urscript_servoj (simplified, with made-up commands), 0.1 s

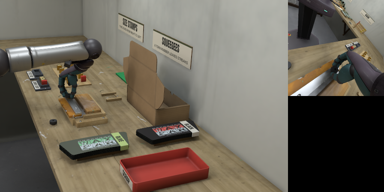R joints 30 83 87 55 -47 105 -109, 584 39 67, 0 0 -100, -76 65 0, 21, tips 16 28 125, 24 64 126, 7 65 126, -10 43 56, -22 42 51. Torso joints 606. Base. Camera 684 -1385 631, 14 92 -37, 99 -13 4
servoj([0.5190, 1.4420, 1.5099, 0.9605, -0.8248, 1.8400, -1.9004])
rq_move(199)
set_thumb([0.016, 0.028, 0.125])
set_index([0.024, 0.064, 0.126])
set_middle([0.007, 0.065, 0.126])
set_ring([-0.010, 0.043, 0.056])
set_little([-0.022, 0.042, 0.051])
set_torso([0.606])
set_base([0.000, 0.000, 0.0000])

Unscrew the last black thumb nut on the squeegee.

servoj([0.6996, 1.4277, 1.5247, 1.1799, -0.7787, 1.5082, -1.4654])
rq_move(182)
set_thumb([0.016, 0.025, 0.125])
set_index([0.024, 0.068, 0.126])
set_middle([0.007, 0.069, 0.126])
set_ring([-0.011, 0.043, 0.056])
set_little([-0.021, 0.041, 0.051])
set_base([0.000, 0.000, -0.0001])
